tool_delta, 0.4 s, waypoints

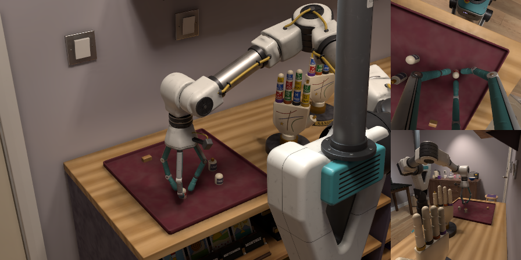R -39 842 1160, 0 100 0, -91 0 -41, 30, tips 0 -21 199, 18 10 199, -18 11 200. Base. Camera 873, 0 49 87, 100 1 0

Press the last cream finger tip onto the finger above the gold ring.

R500500506500500500498t500503500i498499500m502499500 B500500500
